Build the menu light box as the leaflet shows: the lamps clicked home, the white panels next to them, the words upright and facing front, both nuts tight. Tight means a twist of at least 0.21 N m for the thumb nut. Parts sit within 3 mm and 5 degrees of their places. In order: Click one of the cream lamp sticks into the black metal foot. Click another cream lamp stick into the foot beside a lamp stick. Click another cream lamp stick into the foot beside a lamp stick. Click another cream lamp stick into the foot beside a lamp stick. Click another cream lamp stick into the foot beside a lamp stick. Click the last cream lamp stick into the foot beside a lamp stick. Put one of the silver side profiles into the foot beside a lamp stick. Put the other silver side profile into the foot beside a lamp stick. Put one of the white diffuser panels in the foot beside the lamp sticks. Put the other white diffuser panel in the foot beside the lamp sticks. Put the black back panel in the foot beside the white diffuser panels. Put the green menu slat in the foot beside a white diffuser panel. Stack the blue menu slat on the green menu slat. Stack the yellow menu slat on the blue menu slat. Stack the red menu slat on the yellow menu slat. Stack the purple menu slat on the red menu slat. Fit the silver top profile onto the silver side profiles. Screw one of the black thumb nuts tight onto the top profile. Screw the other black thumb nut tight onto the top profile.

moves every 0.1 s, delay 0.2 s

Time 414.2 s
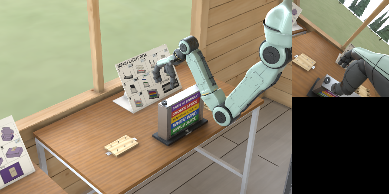C530 R520742696500600500432500573070t519512648i531601650m508601650r487548579e586748638

hold
hold
hold
hold
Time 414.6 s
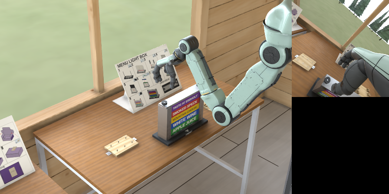C530 R520742696500600500431501573070t519512648i531601650m508601650r487548579e586748638

hold
hold
hold
hold
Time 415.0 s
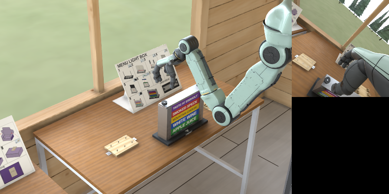C530 R520742696500600500431501573070t519512648i531601650m508601650r487548579e586748638

done
